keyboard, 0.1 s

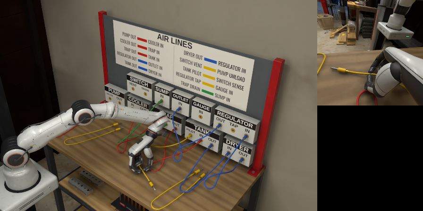R -81 1248 1338, 12 91 -40, -95 -1 -31, 0, tips 25 54 155, 26 76 157, 9 64 88, -15 61 80, -31 59 72. Base. Camera 1251, 0 53 85, 100 0 0

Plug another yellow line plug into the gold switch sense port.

> thumb -1 -1 1 index -1 0 1
